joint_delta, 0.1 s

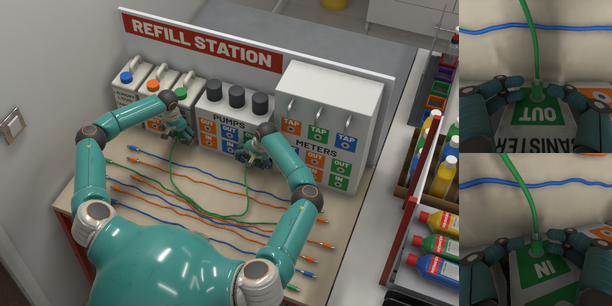R joints 95 28 -68 57 86 -68 -43, 630 22 46, 13 31 -94, -4 95 31, 31, tips 0 -25 130, 12 24 130, -12 23 130. L joints 89 59 -71 69 85 -75 -63, 635 305 49, 15 0 -99, 5 100 1, 32, tips 0 25 130, 12 -24 130, -12 -23 130. Torso joints 439. Base. Camera -535 -464 1623, 58 28 -77, 40 -92 -3

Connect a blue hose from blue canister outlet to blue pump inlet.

R500500500500500500501498t500501499i500500500m500500500 L500500500500500500500498t500498500i500501500m500500500 B500500500
